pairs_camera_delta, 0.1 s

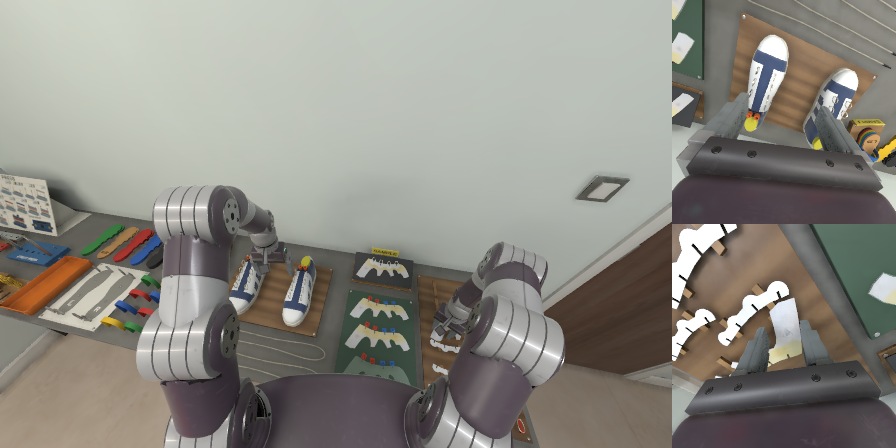R 390 388 822, 0 72 69, -75 -45 48, 45. L -203 156 750, 0 72 69, -100 -1 2, 94. Base. Camera 882, 0 -72 -69

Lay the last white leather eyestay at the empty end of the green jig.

R: position x=-1 y=+6 z=+7 rotation rx=+0.1 ry=+0.1 rz=-0.1 grip=+3 | L: position x=+0 y=+0 z=+0 | base forward=+0 left=+0 turn_left=+0.0
